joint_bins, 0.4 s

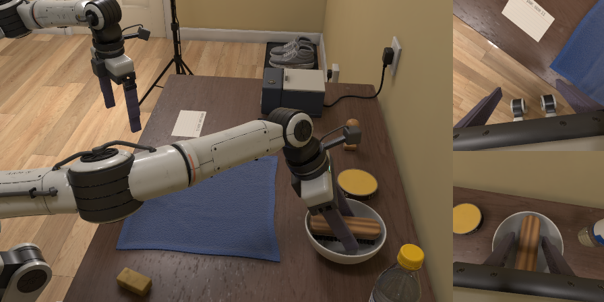R joints 111 48 -124 49 -89 64 47, 649 -592 58, 36 -35 -86, -71 -71 0, 64. L joints 100 7 -82 75 -83 101 -111, 479 -9 89, 0 0 -100, 0 -100 0, 128. Torso joints 166. Camera 123 -897 688, 48 62 -62, 79 -62 -1

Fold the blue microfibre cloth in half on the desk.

154 133 129 152 120 149 138 102 128 128 128 174 102 98 138 175 128
